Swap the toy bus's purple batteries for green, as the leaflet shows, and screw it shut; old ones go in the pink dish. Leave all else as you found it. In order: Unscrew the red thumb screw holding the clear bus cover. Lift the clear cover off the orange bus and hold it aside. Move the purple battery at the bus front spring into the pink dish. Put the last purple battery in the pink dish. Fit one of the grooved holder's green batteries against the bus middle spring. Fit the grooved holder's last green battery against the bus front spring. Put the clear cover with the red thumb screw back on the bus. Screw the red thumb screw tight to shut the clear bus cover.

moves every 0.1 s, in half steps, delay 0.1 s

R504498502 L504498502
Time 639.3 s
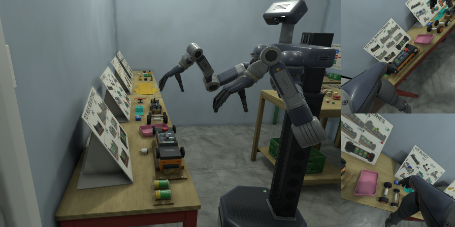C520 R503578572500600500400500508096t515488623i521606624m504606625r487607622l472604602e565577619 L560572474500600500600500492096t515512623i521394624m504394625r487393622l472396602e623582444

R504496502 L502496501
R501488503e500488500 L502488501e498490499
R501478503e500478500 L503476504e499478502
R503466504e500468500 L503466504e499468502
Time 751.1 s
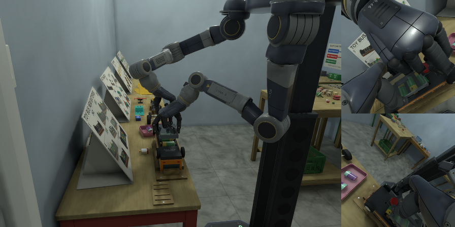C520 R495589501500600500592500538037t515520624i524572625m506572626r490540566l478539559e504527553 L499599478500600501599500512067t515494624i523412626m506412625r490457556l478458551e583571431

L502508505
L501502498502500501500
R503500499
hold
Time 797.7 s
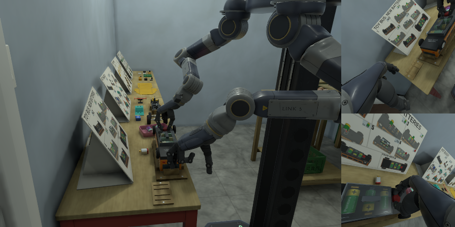C520 R495604500500600500409500541015t511532623i524560625m507564625r490542556l478541551e519538565 L516592401500600500595500470090t515506624i524400626m507400625r490459566l478461559e614538368

hold
hold
R503498504500486500500t507521492i498490496m499488495
R503498504500474500500t502505499i500498499m500497499e490468520
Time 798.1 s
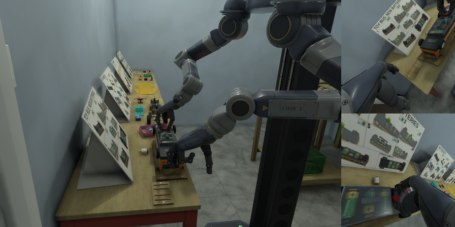C520 R495604500500600501409500542015t511532623i524560625m507564625r489543556l478542551e519538565 L516592401500600500595500470090t515506624i524400626m507400625r490459566l478461559e614538368

R503498504500470500500t499499500i500501500m500501500
R503494504498472499500t499498500i500502500m500503500
R503472508498480499500t498497500i499503500m500504500
R506446514500486500500t499495500i499505500m500505500r500499501l500500501e497454530
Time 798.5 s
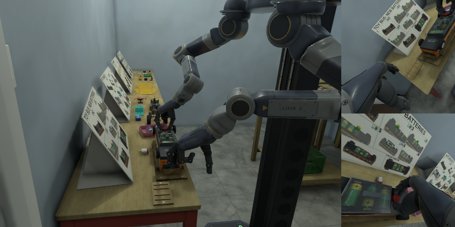C520 R495604500500600500403500523020t512529624i524563625m507566625r489543556l478542551e518531569 L516592401500600500595500470090t515506624i524400626m507400625r490459566l478461559e614538368

R514428536499482502500t501487500i500514500m500512500r500499504l501498503e508426551
R524422556499472502500t503486500i500515500m500512500l501497504e533396578
R531430569500466500500r500499507l500499503e555374587
R531442569501466498500t502495500l500500502
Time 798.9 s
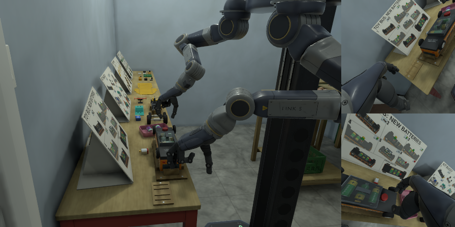C520 R498590508499600500400499508043t513518624i524575625m507577625r490541559l478540554e521516581 L516592401500600500595500470090t515506624i524400626m507400625r490459566l478461559e614538368

R525458554501474498500r500499505l501500502
R517472537498484499500r500500502l501500502
R509486518498492499500r500500502
Rl500500502
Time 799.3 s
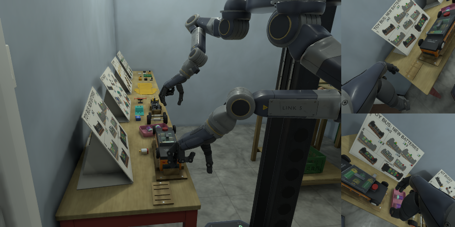C520 R503580520500600500401500489052t514513624i524580625m507580625r490540565l479539557e535493593 L516592401500600500595500470090t515506624i524400626m507400625r490459566l478461559e614538368

R500498500
hold
Rl501500501
hold
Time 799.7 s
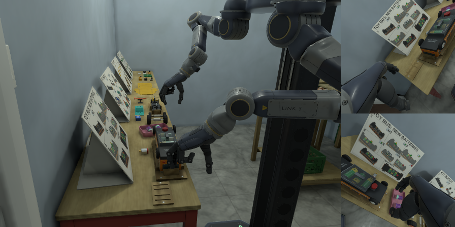C520 R503580520500600500401500488052t514513624i524580625m507580625r490540566l478539559e536491593 L516592401500600500595500470090t515506624i524400626m507400625r490459566l478461559e614538368

hold
hold
hold
hold
